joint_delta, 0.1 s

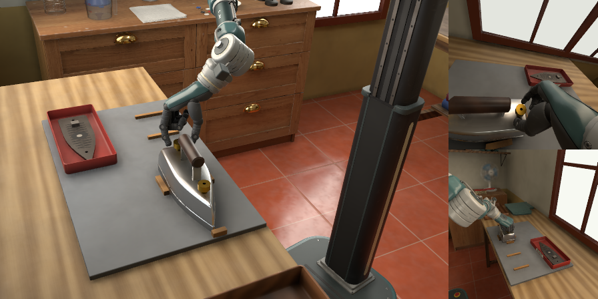R joints 29 44 -73 104 -1 -70 120, 480 -138 95, 20 24 -95, 78 -63 0, 21, tips 15 22 125, 15 72 126, 6 44 73, -10 40 66, -22 39 59. Torso joints 901. Base. Camera 946 622 669, -51 -66 -55, -81 59 5

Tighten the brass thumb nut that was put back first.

R540559454499532667390500t500500500i500500500m500500501r500500499l500500500 B500500500
